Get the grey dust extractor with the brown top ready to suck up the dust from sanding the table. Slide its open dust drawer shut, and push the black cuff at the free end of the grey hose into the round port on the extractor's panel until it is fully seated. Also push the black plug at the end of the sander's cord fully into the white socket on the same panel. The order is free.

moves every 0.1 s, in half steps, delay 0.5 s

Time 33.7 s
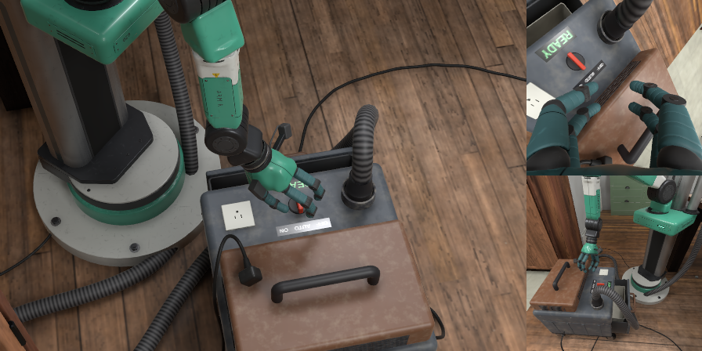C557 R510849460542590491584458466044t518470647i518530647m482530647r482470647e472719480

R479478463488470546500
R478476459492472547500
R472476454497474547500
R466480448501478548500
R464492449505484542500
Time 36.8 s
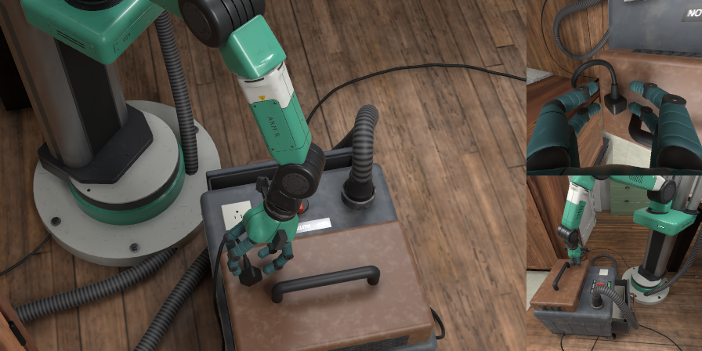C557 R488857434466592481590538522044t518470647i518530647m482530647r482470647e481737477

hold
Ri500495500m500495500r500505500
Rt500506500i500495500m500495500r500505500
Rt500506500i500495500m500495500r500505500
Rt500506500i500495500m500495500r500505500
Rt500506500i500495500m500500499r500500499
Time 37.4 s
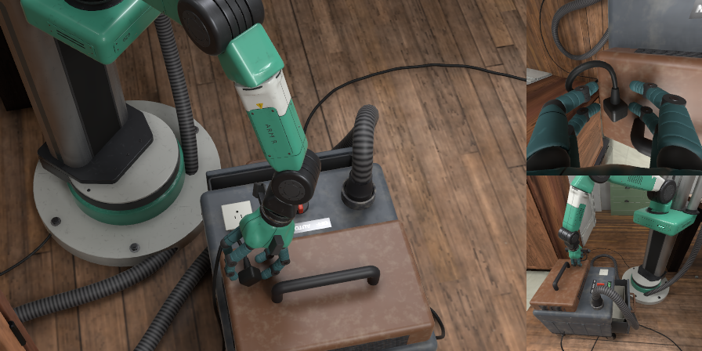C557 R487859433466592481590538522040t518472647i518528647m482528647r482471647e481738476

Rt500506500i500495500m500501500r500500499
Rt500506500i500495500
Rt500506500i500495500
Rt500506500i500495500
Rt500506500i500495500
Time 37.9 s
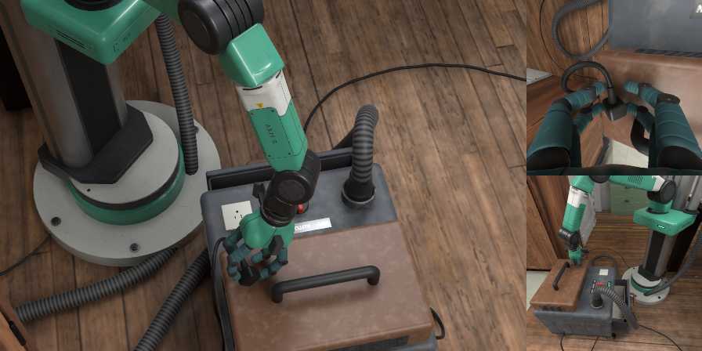C557 R487859433466592481590538522022t518482647i518520646m482523647r482476647e481738476

Rt500502499i500499499m500499499
Rt500512494i500483493m500482494r500517495
Rt500522487i500468482m500466485r500533486
Rt500530481i500459472m500457477r500542477
Rt500527482i500463475m500460478
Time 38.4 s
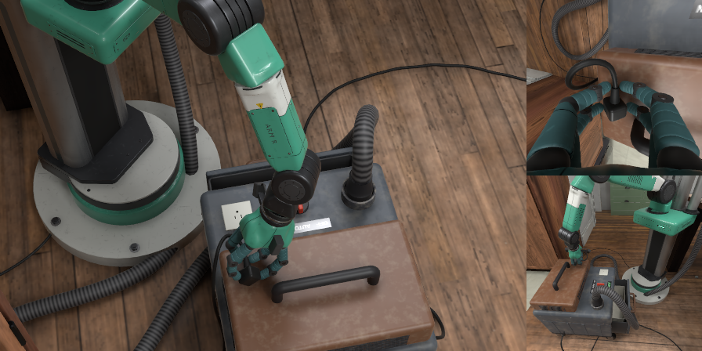C557 R487859433466592481590538522009t518490647i518515647m482525647r482475646e481738476

Rt500523484i500469478
hold
hold
hold
hold
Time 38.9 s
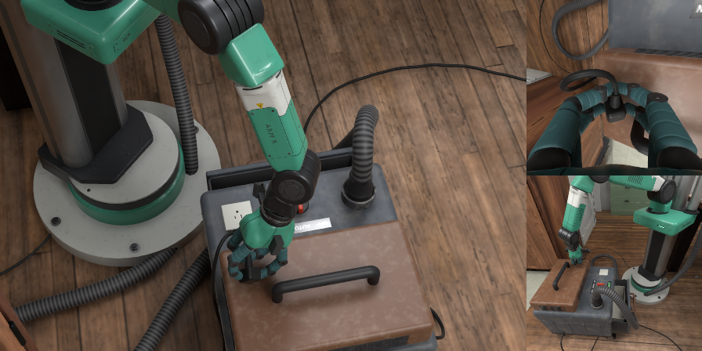C557 R487859433466592481590538522000t518497644i518505643m482520645r482479645e481738476

hold
R501482502
R499468504501502497500
R497464516507514489500
R493472530515526480500
R493482536519532475500
R490490535519534475500
R492498532519536475500m500462479
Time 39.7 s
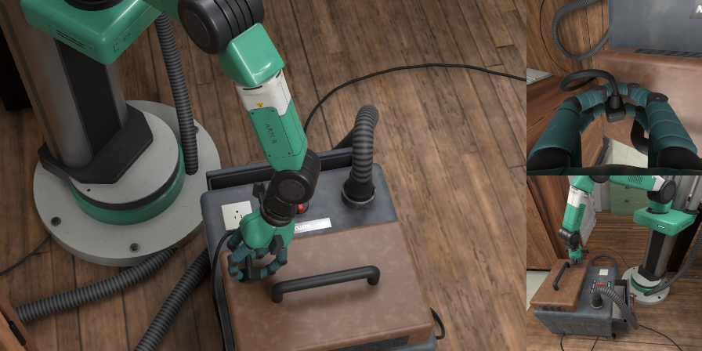C557 R488857434466592481590538522000t518496644i518506643m482520645r482479645e480735477

R492500528521536474500
R492500528521536474500
R492502526521536474500
R492504526519534475500r500540477
R492504526521534474500
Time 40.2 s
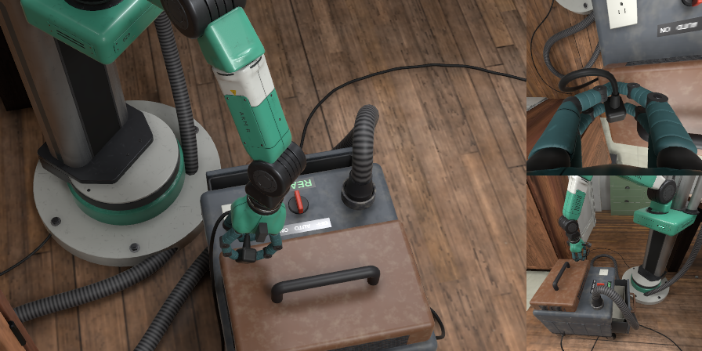C557 R486852442481598500598519502000t518496644i518506643m482520645r482479645e472727474

R492504526520536472500
R491506524519536473500
R491508524519536475500
R493510523519534475500
R493510523520534472500
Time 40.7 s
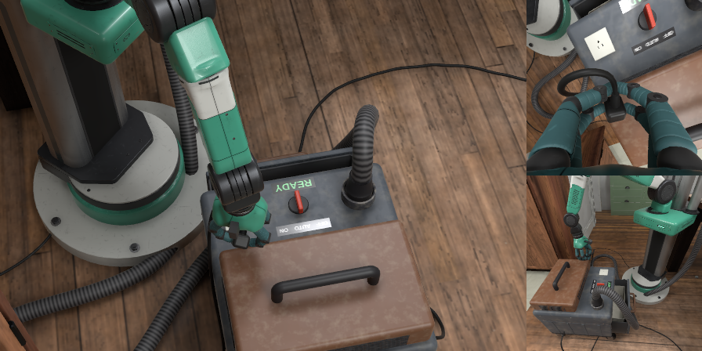C557 R485853449506598519596499473000t518496644i518506643m482520645r482479645e461725469

R493510523520536472500
R493512523519536475500
R494514525519536475500
R494514525519536473500
R494514525520536472500
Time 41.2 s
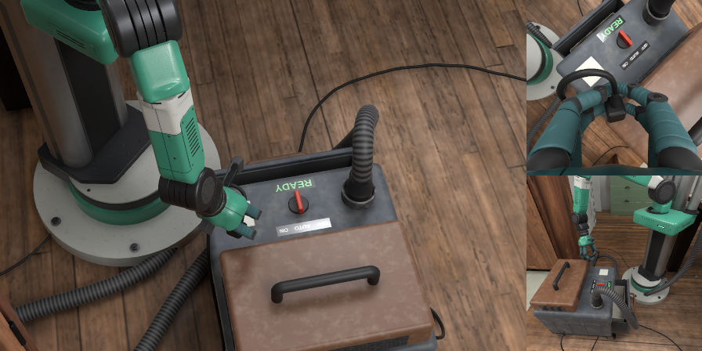C557 R484855457539587529579485441000t518496644i518506643m482520645r482479645e450728462

R494516525519534475500
R493516523519534475500m500462480
R492518526519536475500
R492520528519536473500
R493524532519536473500t501524484i500468478m500460477
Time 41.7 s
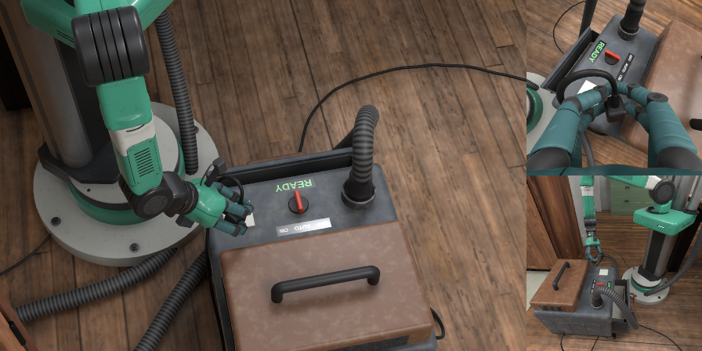C557 R483857462564572526555481418000t518496644i518506643m482520645r482479645e439738455

R493526532519534475500
R495530529519532475500
R496534527516530478500
R497536518510518486500
R498530507504508494500
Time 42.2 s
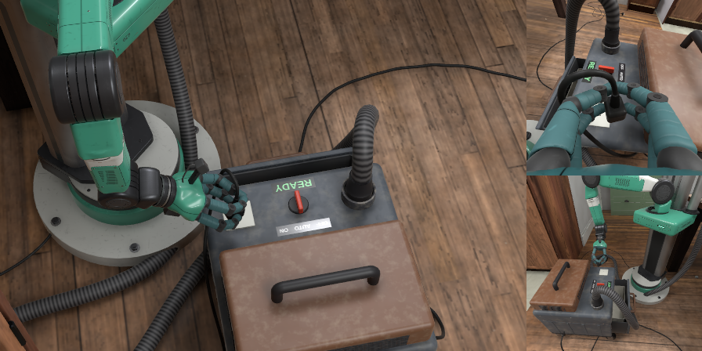C557 R482861469584552513523487403000t518496644i518506643m482520645r482479645e429756449

R500518500
hold
hold
hold
hold
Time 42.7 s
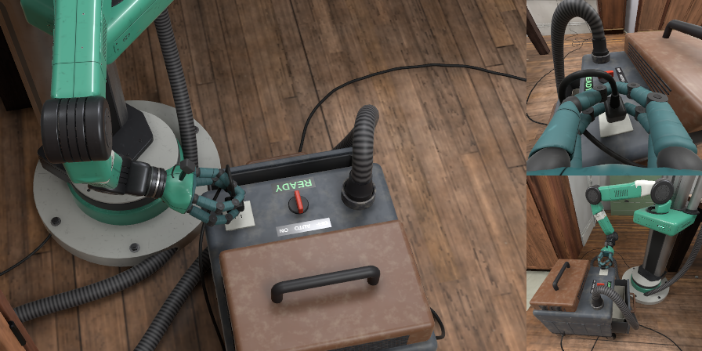C557 R481869474593536499499499400000t519496644i518506643m482520645r482479645e424776449

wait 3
R502502499
R502506499
R504510501
R504510501
R504510501
R502510499
R502510499
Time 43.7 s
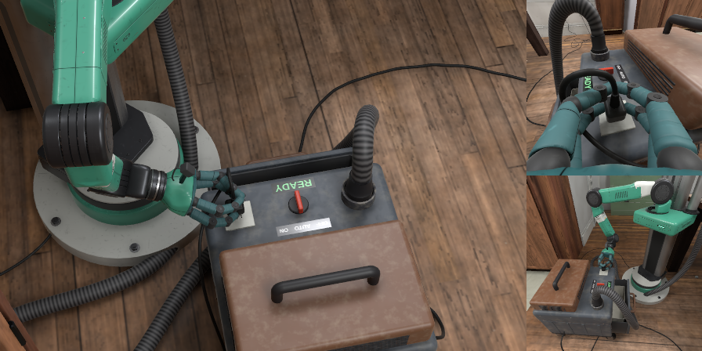C557 R481871474593536498499499400000t519496644i518506643m482520645r482479645e424777449

R502510499
R502510499
R500510500
R500508500
R500508500
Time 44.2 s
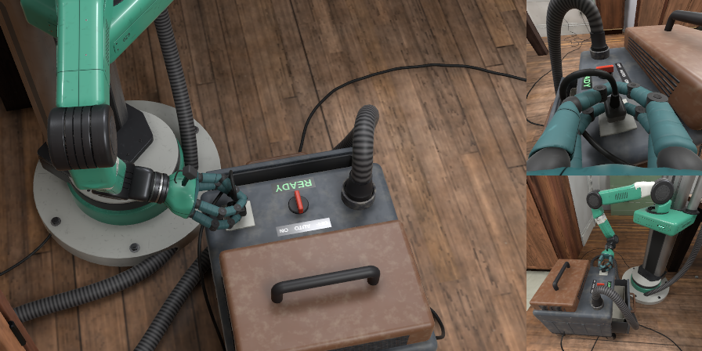C557 R482873474593536498499499400000t519496644i518506643m482520645r482479645e425780449

R500510500
R498512501m500460478
R500500500500500500500
hold
hold
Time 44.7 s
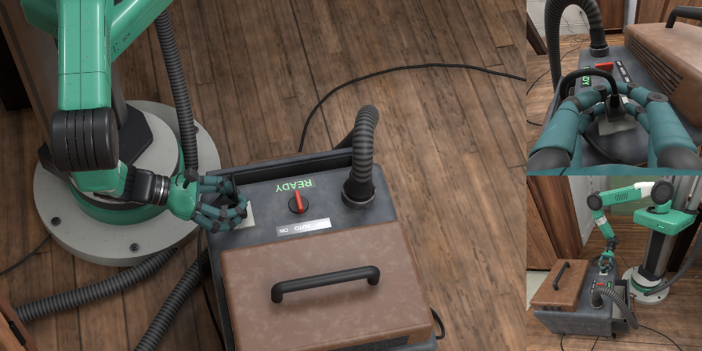C557 R482875474593536498499498400000t519496644i518505643m482520645r482479645e426781450

hold
hold
hold
R498498501
R498496501
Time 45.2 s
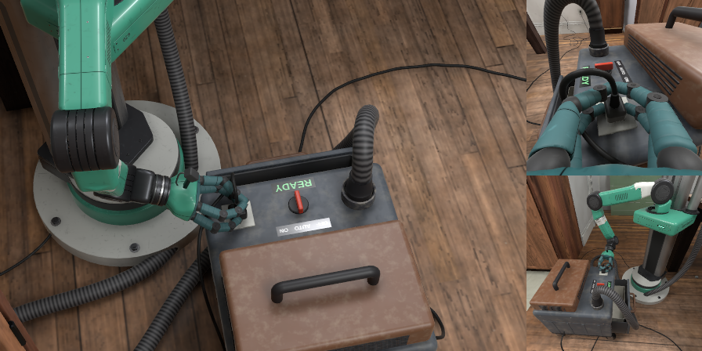C557 R482875474593536498498498400000t519496644i518505643m482520645r482480645e426781450

hold
hold
R498496501
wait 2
Rt500523485i500470479m500461479r500539479
R498498501t500508494i500485491m500475490r500525489
Rt500484501i500512502m500500499r500501499
Rt500471502i500529504m500514502r500487501
R501500502t500472503i500530504m500516502r500485501
Ri500523502m500517501r500483500
Rt500493500i500510500m500507500r500486500
Ri500503500m500501500r500489500
hold
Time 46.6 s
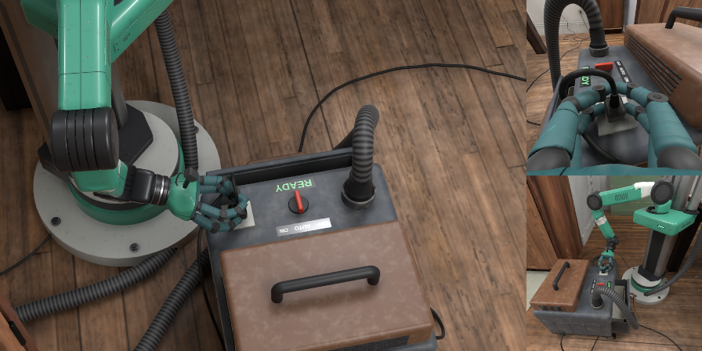C557 R482875474593536498499498400002t519490644i518508643m482521645r482478646e426781450

hold
Rr500497500
Rr500498500
Rr500499500
Rr500500501
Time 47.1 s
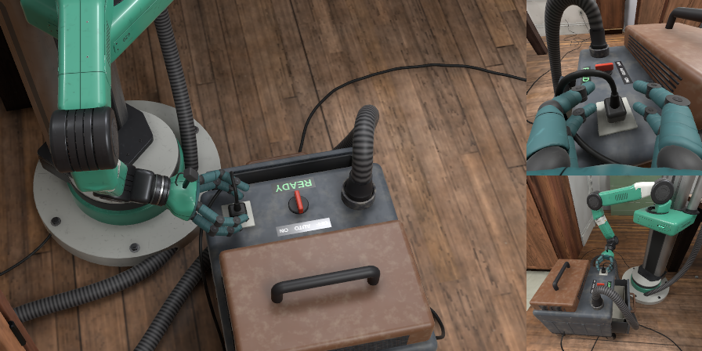C557 R482874474593536498499498400054t519465646i518535647m482536647r482462646e426781450

Rr500501500
Rr500501500
Rr500501500
Rr500501500
Rr500501500
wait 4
Rr500501500
hold
hold
Rt499500501
Rr500499500
hold
hold
Rt501500499
hold
Rr500498500
hold
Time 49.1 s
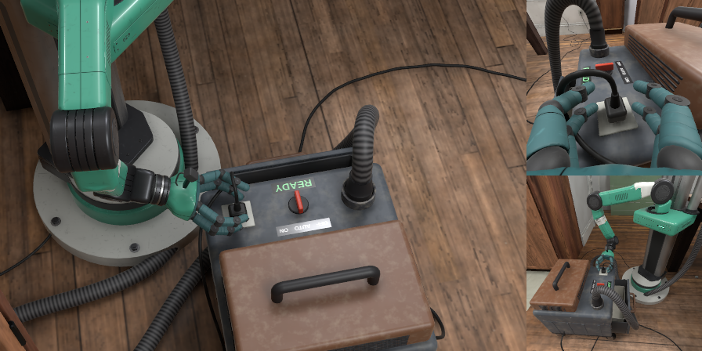C557 R482875474593536498499499400054t519465646i518535647m482535647r482465647e426781450

hold
hold
hold
hold
hold
Rt499499501r500498500
hold
hold
hold
hold
hold
Rt501501500
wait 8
Rt500500499
hold
hold
hold
hold
hold
hold
Rr500499499
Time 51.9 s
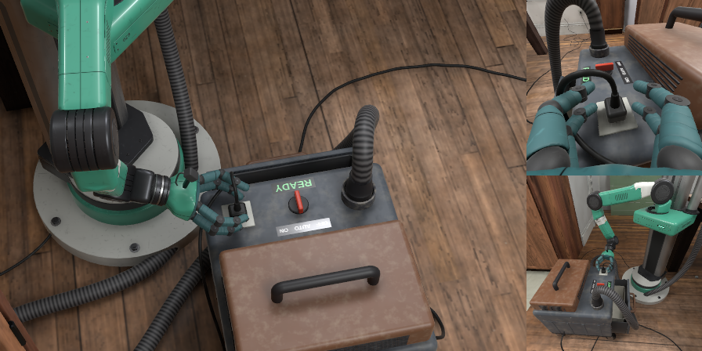C557 R482875474593536498499499400054t519465646i518535647m482535647r482465647e426781450

hold
hold
Rr500498500
hold
Rr500498501
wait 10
Rr500499500
R496500501t499499501
R479498501
R456492500t500504500i500496500m500496500r500504500
R435488500t500512498i500484497m500484497r500516497
R423484502500500500500t500524492i500467489m500467489r500533489
R416478506504504501500t500505499i500494499m500494499r500506499
R411466512509508503500t500493502i500510503m500510503r500489503
R426448531521506508500r500481506
R447432551532500513500
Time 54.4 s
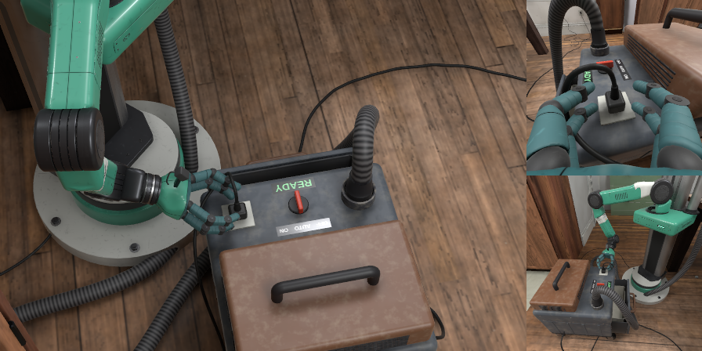C557 R474873474593536498498499400046t518469647i518531646m482531646r482470646e415780449

R475434571536486520500m500504500
R496448583535472524500i500501500
R514470582528460527500
R524490572518454530500
R527504563509450529500
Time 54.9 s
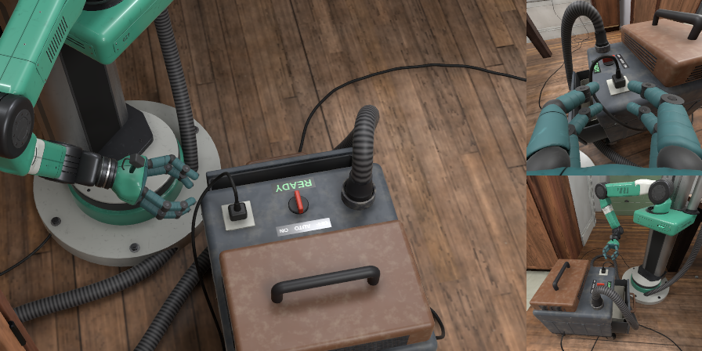C557 R454861482591542501494515401044t518470647i518530647m482530647r482470647e389768453

R526510555505450528500
R526512548500448527500
R527514544496448527500
R527514544494448525500
R526514542489448525500
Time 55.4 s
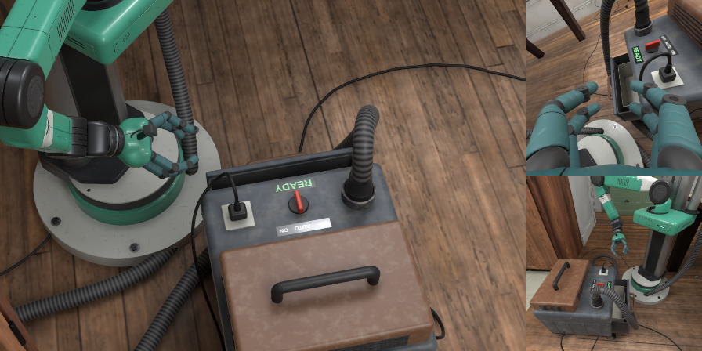C557 R457856501573558536520533408045t518469647i518531647m482531646r482469647e408750450

R526516540486448521500
R528518539485448520500
R527520537483450520500
R529520537481450519500
R529522539478450516500
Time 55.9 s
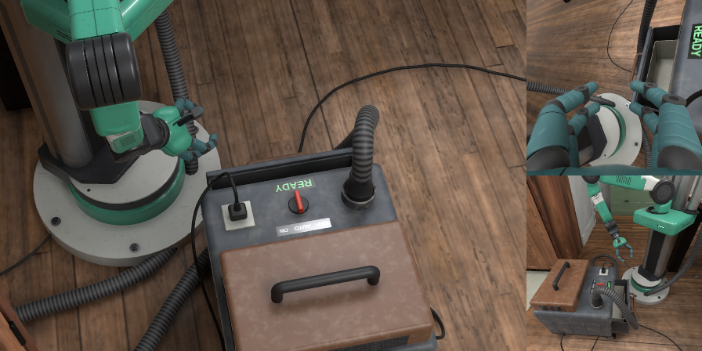C557 R463861514531574560554538425045t518469647i518531647m482531646r482469647e447742456

R529524539475450514500
R531528538474450511500
R533532538471450509500
R534534539470452506500
R536536539468452504500
